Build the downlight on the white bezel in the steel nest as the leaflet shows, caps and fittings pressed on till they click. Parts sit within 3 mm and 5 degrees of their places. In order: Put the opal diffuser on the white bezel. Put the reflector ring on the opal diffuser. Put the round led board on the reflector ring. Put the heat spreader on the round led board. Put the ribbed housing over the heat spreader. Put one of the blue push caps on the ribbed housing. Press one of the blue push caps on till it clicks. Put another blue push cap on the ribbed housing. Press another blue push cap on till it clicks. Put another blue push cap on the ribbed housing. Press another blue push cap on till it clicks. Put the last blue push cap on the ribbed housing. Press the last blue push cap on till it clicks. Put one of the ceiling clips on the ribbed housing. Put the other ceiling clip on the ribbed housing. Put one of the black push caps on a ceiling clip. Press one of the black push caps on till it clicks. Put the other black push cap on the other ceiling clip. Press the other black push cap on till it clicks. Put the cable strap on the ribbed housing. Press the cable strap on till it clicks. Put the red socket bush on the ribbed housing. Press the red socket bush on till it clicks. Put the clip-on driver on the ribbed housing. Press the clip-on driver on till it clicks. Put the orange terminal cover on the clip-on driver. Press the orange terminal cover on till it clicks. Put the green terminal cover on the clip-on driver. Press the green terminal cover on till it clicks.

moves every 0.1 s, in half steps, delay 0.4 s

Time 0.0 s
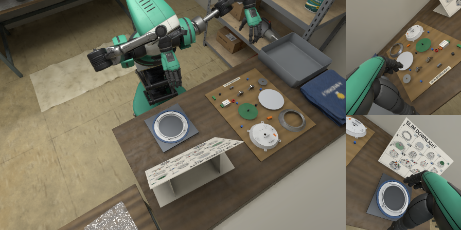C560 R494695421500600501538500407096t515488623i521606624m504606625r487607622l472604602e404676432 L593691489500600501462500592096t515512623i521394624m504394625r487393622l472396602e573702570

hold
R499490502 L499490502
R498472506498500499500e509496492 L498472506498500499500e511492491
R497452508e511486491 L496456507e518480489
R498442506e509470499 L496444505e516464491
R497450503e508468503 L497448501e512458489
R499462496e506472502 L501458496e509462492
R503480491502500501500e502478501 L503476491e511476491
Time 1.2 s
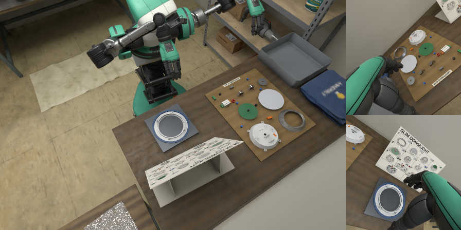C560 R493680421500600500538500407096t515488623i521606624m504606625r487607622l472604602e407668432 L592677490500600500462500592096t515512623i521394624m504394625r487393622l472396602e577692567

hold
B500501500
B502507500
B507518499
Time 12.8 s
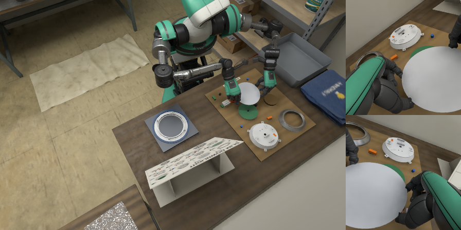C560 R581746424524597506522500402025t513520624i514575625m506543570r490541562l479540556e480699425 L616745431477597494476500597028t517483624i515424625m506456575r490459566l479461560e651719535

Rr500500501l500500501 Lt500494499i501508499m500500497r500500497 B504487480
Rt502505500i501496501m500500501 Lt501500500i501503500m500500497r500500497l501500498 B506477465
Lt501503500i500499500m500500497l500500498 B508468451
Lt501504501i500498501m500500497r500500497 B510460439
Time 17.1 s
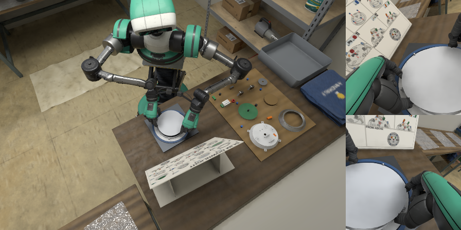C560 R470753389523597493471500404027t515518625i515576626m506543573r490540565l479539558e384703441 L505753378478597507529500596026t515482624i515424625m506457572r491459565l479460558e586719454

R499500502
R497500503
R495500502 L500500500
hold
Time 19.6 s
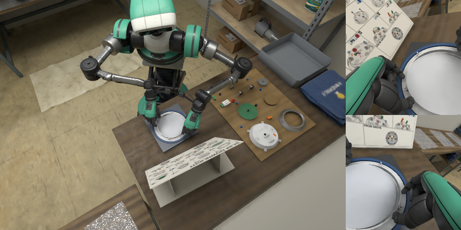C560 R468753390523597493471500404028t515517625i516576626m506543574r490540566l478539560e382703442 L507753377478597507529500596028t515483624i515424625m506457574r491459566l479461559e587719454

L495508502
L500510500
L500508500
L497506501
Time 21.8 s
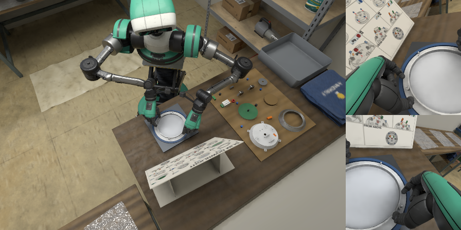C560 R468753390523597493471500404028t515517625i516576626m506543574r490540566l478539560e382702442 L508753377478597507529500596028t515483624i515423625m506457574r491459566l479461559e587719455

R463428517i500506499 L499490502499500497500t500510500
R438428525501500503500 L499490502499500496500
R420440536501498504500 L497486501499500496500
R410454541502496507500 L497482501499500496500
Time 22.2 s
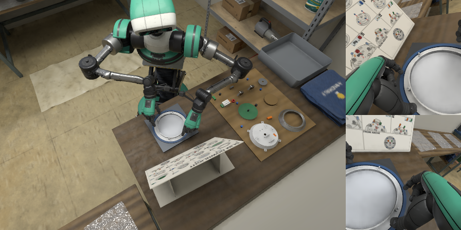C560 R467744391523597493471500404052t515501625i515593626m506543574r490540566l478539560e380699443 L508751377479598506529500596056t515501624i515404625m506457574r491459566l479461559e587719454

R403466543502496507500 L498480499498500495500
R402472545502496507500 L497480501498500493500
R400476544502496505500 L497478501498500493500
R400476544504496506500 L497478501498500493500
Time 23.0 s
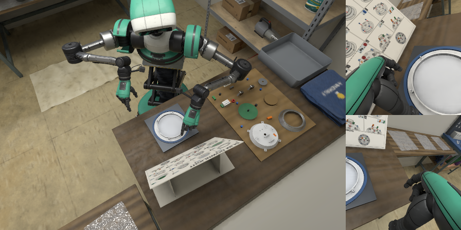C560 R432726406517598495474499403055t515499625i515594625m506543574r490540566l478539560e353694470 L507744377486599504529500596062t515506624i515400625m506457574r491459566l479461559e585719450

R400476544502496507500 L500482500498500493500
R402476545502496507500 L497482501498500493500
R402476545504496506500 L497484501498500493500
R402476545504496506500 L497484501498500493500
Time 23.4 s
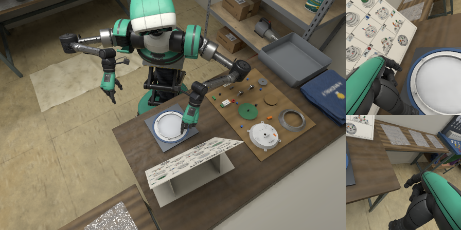C560 R411721416513599496476499403055t515499625i515594625m506543574r490540566l478539560e344696491 L507740377490599503529500596062t515506624i515400625m506457574r491459566l479461559e583718448

R400474544502496507500 L500484500498500493500
R402476545502498507500 L500488500498502495500
R407478542502498507500e512520565 L500490500
R417478539502496507500 L500492500499500497500
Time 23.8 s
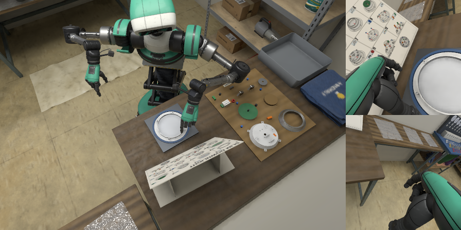C560 R391717425509600498479500402055t515499625i515594625m506543574r490540566l478539560e342699513 L507737377495600502529500596062t515506624i515400625m506457574r491459566l479461559e582718446

R430482531502496507500 L500494500499500496500
R445486524504496506500 L500496500499500496500
R463492517502498505500 L500494500499500497500
R478494509501498504500 L500494500499500497500
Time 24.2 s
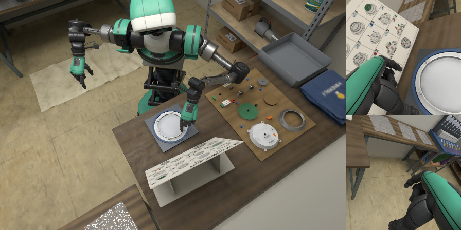C560 R372712434504600499481499402055t515499625i515594625m506543574r490540566l478539560e345703528 L507734377498600500529500596062t515506624i515400625m506457574r491459566l479461559e581718444

L500496500
R497498501
hold
hold
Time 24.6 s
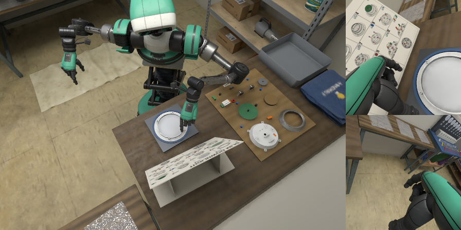C560 R363710438501600500484500401055t515499625i515594625m506543574r490540566l478539560e346704532 L507733377500600500529500596062t515506624i515400625m506457574r491459566l479461559e580718443

Lt500501500i500499500m500500501
Lt500508498i501490496m499495511r499501505l500500501
Lt500519492i503479490m498475533r498492528l500500515
Lt501526485i505474484m498436538r496457547l497480540
Lt499522485i505482488m499422522r497417535l492438539
Li503489491m500441503r499425514l489416509
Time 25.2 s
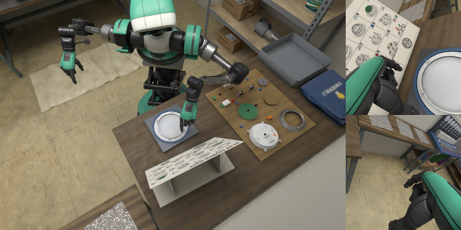C560 R363710438500600500484500401055t515499625i515594625m506543574r490540566l478539560e346704532 L507733377500600500530500596066t515507624i515398625m506456577r490460567l479461560e580718443

Lt500505495m500473494r501453494l492433485
Lt501502497m500489495r501481491l498469480
Li500499499r500490494
L507498504500498500500t500496504i500505505m500503504r500502503l503503503
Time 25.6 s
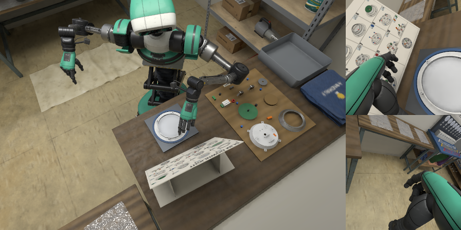C560 R363710438500600500484500401055t515499625i515594625m506543574r490540566l478539560e346704532 L507733377500600500530500596096t514535609i521373610m504381613r487389614l471407604e580718443

L519498513500492500500i500505505m500504504r500504504l502503503
L538500524500486500500i500506505m500505504
L556500534500482500500t500496503i500505503m500504503r500504503l501502502
L575498540500478500500t500497503
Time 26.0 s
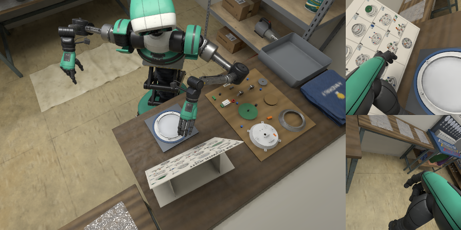C560 R363710438500600500484500401055t515499625i515594625m506543574r490540566l478539560e346704532 L507733377500600500529500596096t515536607i521371608m504371610r488371606l470377585e580717444

L592498546500476500500t500497502
L611500546502476501500l501502502
L623500542502476501500t500496502i500504502m500502501e535386645
L628500533502476501500t499500500i500501501m500500501l500499500e514398640
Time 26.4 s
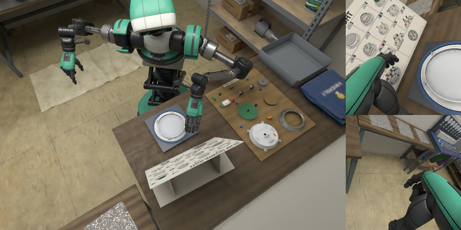C560 R363710438500600500484500401055t515499625i515594625m506543574r490540566l478539560e346704532 L518733383500600499517501598096t515530612i521378614m504378615r488378612l471381589e588712454

L633500524500476500500t500498501i500501500m500501500l500500501e497424621
L634502516502476501500t500490505i500505503m500504501
L637502509500476500500t501500500i500499500m500500499
L636504504500476500500t500502499m500499500
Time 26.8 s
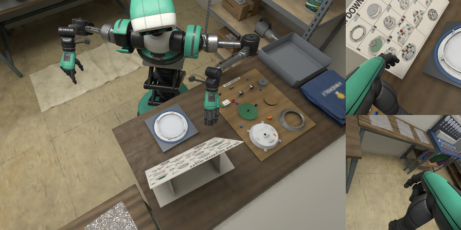C560 R363710438500600500484500401055t515499625i515594625m506543574r490540566l478539560e346704532 L542733392501600499501501600096t515527614i521381615m504379616r488378612l471382591e596692482

L635502500500478500500l500499499
L634502497500478500500m500499500
L634504497501476498500
L634506497501476498500e502506501
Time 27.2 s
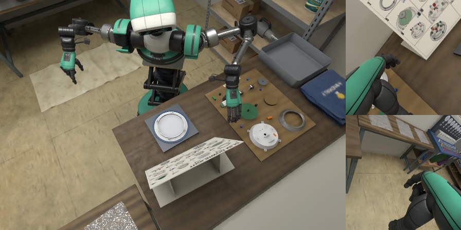C560 R363710438500600500484500401055t515499625i515594625m506543574r490540566l478539560e346704532 L570734394500600500484500599096t515525616i521381616m504380616r488379612l472383593e594683499

L634504497501476498500e504512493
L635504495500476500500
L635504495500476500500
L635506495499476497500
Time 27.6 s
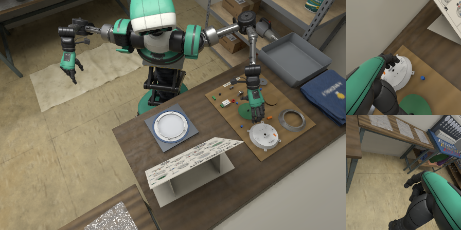C560 R363710438500600500484500401055t515499625i515594625m506543574r490540566l478539560e346704532 L598734394500600500468500595096t515527614i521380615m504379616r488379612l472383592e593682502

L632508497499476497500
L632512497501478498500
L630516496501478498500
L618528496501476498500
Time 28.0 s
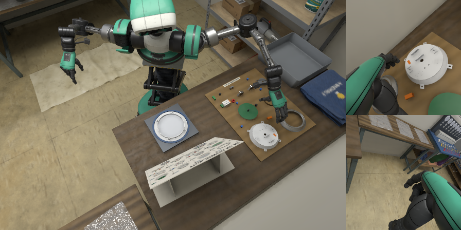C560 R363710438500600500484500401055t515499625i515594625m506543574r490540566l478539560e346704532 L626735393500600500453500588096t515527614i521380615m504379616r488379612l472383592e595685497

L595538494499476497500
L565546497499478497500
L532548498501484498500
R499500502 L511540498501490498500
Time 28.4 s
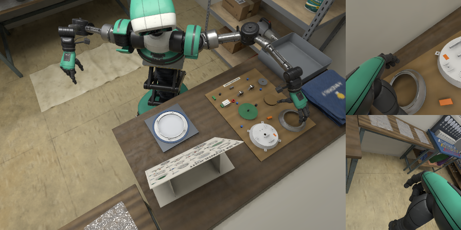C560 R363710438500600500484500401055t515499625i515594625m506543574r490540566l478539560e346704532 L652738393499600501439499579096t515527614i521380615m504379616r488378612l472383592e596691486

L501524498
L498512499501498498500
hold
hold
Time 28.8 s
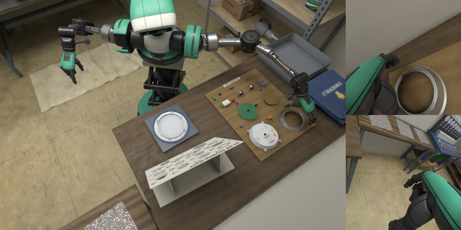C560 R363710438500600500484500401055t515499625i515594625m506543574r490540566l478539560e346704532 L661747393500600500430500571096t515527614i521380615m504379616r488379612l472383592e596696480

hold
hold
hold
hold
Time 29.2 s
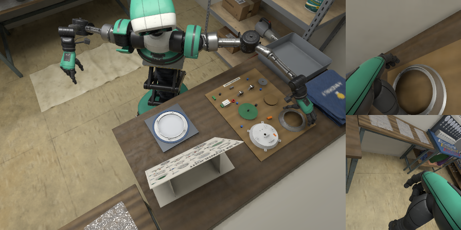C560 R363710438500600500484500401055t515499625i515594625m506543574r490540566l478539560e346704532 L661749393501600501429500571096t515527614i521380615m504379616r488379612l472383592e596696480

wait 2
L498504499
L498510499
L497518501
L499520502
L499520502
L500516500
L500514500
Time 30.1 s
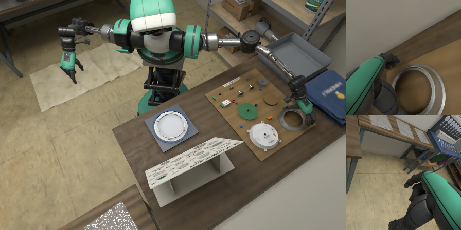C560 R363710438500600500484500401055t515499625i515594625m506543574r490540566l478539560e346704532 L661750393501600501429500571096t515527614i521380615m504379616r488379612l472383592e596696480

L500510500
hold
hold
Lt500497502i500503502m500503502r500502502l500503503
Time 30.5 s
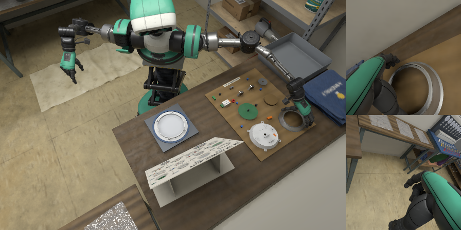C560 R363710438500600500484500401055t515499625i515594625m506543574r490540566l478539560e346704532 L661754393501600501430500571096t515527614i521380615m504379616r488379612l472383592e596696480

Lt500495503i500506504m500505504r500505503l500505505
Lr500505504
Li500505504m500505504r500505503l500505504
Li500505503m500505503r500504503l500504503
Lt500499501i500506503m500506503r500505503l500504503
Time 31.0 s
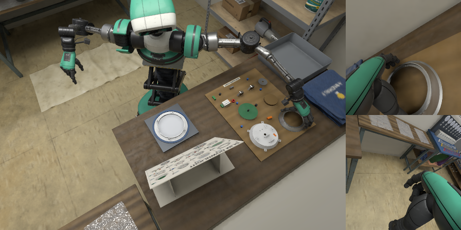C560 R363710438500600500484500401055t515499625i515594625m506543574r490540566l478539560e346704532 L660755393501600501430500571096t515526615i521381616m504380617r488379613l472384594e596696480

Lt500497502i500508504m500506503r500505503l500504503
Lt500496502i500503502m500505503r500505503l500505503
Lt500499500i500501500m499500500r500506503l500504503
Lt500496501i500503500m500500499
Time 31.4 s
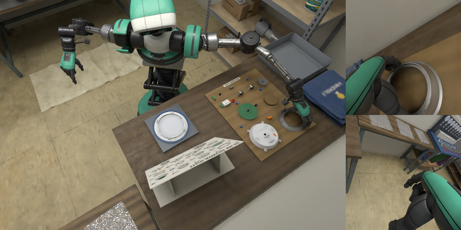C560 R363710438500600500484500401055t515499625i515594625m506543574r490540566l478539560e346704532 L660755393501600501430500571096t515522618i521388621m504387622r488386617l472391599e596696480

Li500504501m500501499
Lt500495502i500505502m500503501r500503500l500502501
hold
Lm500504501
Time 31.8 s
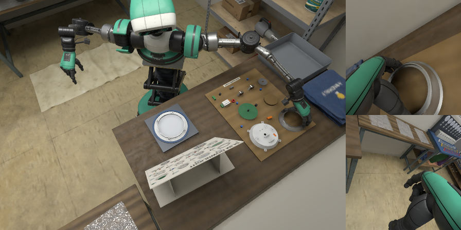C560 R363710438500600500484500401055t515499625i515594625m506543574r490540566l478539560e346704532 L660755393501600500430500571096t515521618i521389622m504389623r488392621l472396602e596696480

Li500506502
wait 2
L500486500
L498468499
L494446500
L481432500
L450432498500506500500
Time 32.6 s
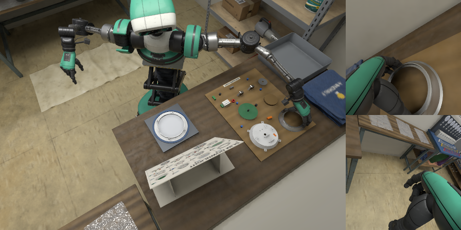C560 R363710438500600500484500401055t515499625i515594625m506543574r490540566l478539560e346704532 L660755393501600501430500571096t515520619i521390622m504390623r488395621l472398603e596696480

L417442495500514500500
L396464496500522500500
L387482497500530500500
L383494496501534503500e495486540
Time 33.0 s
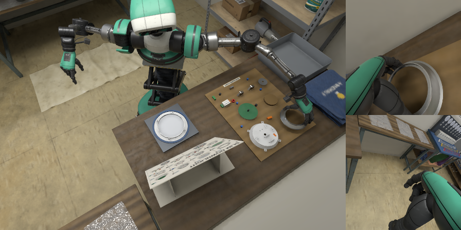C560 R363710438500600500484500401055t515499625i515594625m506543574r490540566l478539560e346704532 L658744392501600501430500571096t515520619i521390622m504390623r488395621l472398603e596692483

L381498495501534503500e497494535
L382498493501532503500
L383498496499532502500
L381498495499534502500
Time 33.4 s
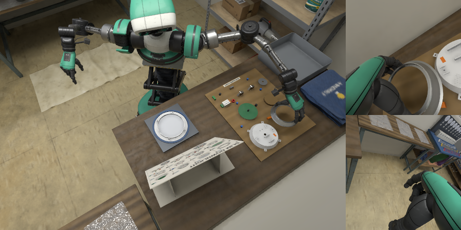C560 R363710438500600500484500401055t515499625i515594625m506543574r490540566l478539560e346704532 L636737391502600500443501582096t515520619i521390622m504390623r488395621l472398603e595686493

L381496495499534502500
L382496493501534503500t499496501i499505502m501502501
L384498494501534503500
L384498494501534503500
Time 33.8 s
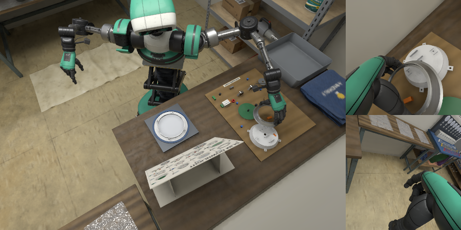C560 R363710438500600500484500401055t515499625i515594625m506543574r490540566l478539560e346704532 L613737390502600500463500593096t515520619i521390622m504390623r488395621l472398603e595685498

L383498496499532502500
L383496496500532500500
L383496496500532500500
L386496495500534500500
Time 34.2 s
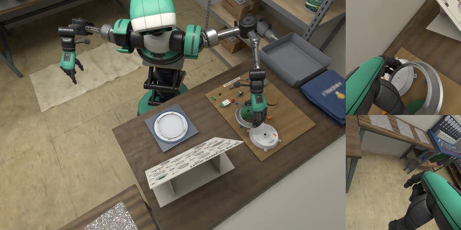C560 R363710438500600500484500401055t515499625i515594625m506543574r490540566l478539560e346704532 L589737389501600500486500599096t515519619i521390622m504390623r488395621l472398603e595685497

L386496495499534502500
L384496494499532502500
L384496494500532500500
L384498494502532501500
